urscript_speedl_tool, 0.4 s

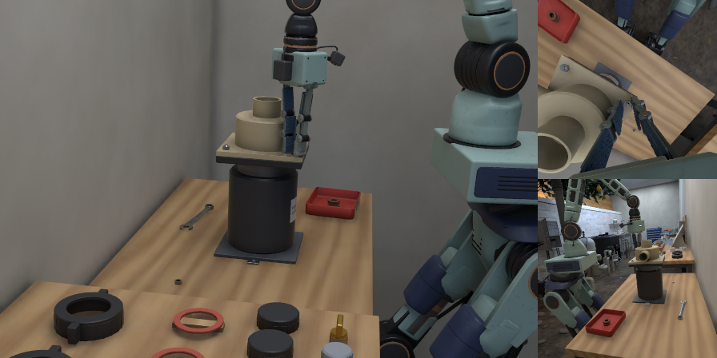R 65 325 1342, 0 100 -1, 63 0 -78, 20. Camera 571, 1 28 96, 100 -4 0

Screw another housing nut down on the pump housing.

speedl(in_tool([-0.001, 0.000, 0.000, 0.02, -0.01, -0.73]), a=5)
rq_move(217)
